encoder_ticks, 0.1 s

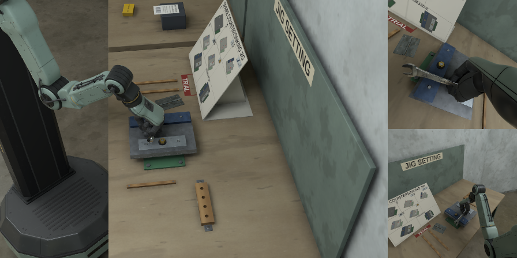R joints -14 12 115 15 -109 -22, 500 170 68, -24 -13 -96, 68 69 -26, 0, tips 21 54 145, 29 62 149, 7 60 147, -14 52 67. Torso joints 660. Base. Camera 1446 -551 1223, -50 51 -70, 71 70 0
1885,2184,3359,2217,805,1798,0,21,54,145,29,62,149,7,60,147,-14,52,67,660,0,0,2048

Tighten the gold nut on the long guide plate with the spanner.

1886,2184,3359,2218,805,1798,0,21,58,143,29,60,148,7,58,146,-14,51,67,660,0,0,2048
